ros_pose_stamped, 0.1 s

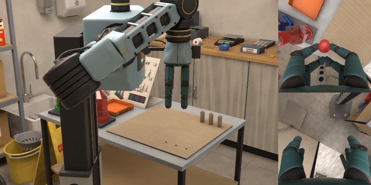R 241 -340 512, 0 0 -100, 0 100 0, 112, tips 19 -66 131, 19 66 131, -19 66 131, -19 -66 131. L -53 578 236, 1 9 -100, 100 -5 0, 21, tips 19 18 129, 19 -19 131, -19 -4 125, -19 6 126. Base. Camera 257 -1265 839, -11 94 -33, 99 11 -1
right_pose: {position: {x: 0.2407, y: -0.3398, z: 0.5117}, orientation: {x: 0.000, y: -1.000, z: 0.000, w: 0.001}}
right_gripper: {position: 0.1117}
right_thumb: {thumb_x: 0.0186, thumb_y: -0.0659, thumb_z: 0.1311}
right_index: {index_x: 0.0186, index_y: 0.0657, index_z: 0.1312}
right_middle: {middle_x: -0.0186, middle_y: 0.0657, middle_z: 0.1312}
right_ring: {ring_x: -0.0186, ring_y: -0.0657, ring_z: 0.1312}
left_pose: {position: {x: -0.0526, y: 0.5781, z: 0.2363}, orientation: {x: -0.725, y: -0.687, z: -0.034, w: 0.029}}
left_gripper: {position: 0.0206}
left_thumb: {thumb_x: 0.0191, thumb_y: 0.0175, thumb_z: 0.1293}
left_index: {index_x: 0.0186, index_y: -0.0192, index_z: 0.1307}
left_middle: {middle_x: -0.0186, middle_y: -0.0040, middle_z: 0.1253}
left_ring: {ring_x: -0.0186, ring_y: 0.0055, ring_z: 0.1259}
base: {forward: 0.0000, left: 0.0000, turn_left: 0.000}

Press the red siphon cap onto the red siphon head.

right_pose: {position: {x: 0.2407, y: -0.3397, z: 0.5117}, orientation: {x: 0.000, y: -1.000, z: 0.000, w: 0.000}}
left_pose: {position: {x: -0.1124, y: 0.5740, z: 0.2733}, orientation: {x: -0.713, y: -0.700, z: -0.030, w: 0.027}}
left_gripper: {position: 0.0060}
left_thumb: {thumb_x: 0.0181, thumb_y: -0.0130, thumb_z: 0.1128}
left_index: {index_x: 0.0186, index_y: 0.0259, index_z: 0.0987}
left_middle: {middle_x: -0.0186, middle_y: 0.0239, middle_z: 0.1039}
left_ring: {ring_x: -0.0186, ring_y: -0.0232, ring_z: 0.1044}
base: {forward: -0.0002, left: 0.0002, turn_left: 0.000}
